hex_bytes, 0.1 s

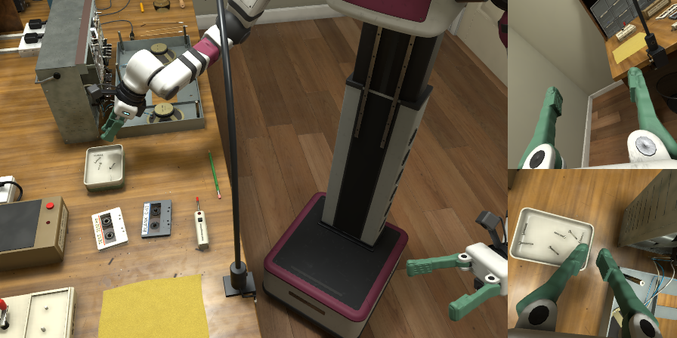R -361 753 852, -56 82 -11, -19 1 98, 15. L 288 651 364, -95 7 -29, -24 40 88, 100. Camera 1581, 0 72 69, 100 0 0

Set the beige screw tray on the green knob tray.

8057FE706800800800733800800800800800800000
